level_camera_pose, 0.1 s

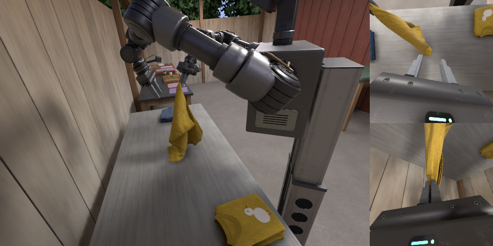R -43 241 951, -44 80 -41, 80 14 -58, 3. L -149 234 795, 37 92 12, -7 15 -99, 43. Base. Camera 680, -4 45 89, 100 9 0
R489560488456580459580514442003 L463559449537592512493515401043 B500500500

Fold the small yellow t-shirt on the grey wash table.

R489556487458583464581516443000 L460559444538591518503518402046
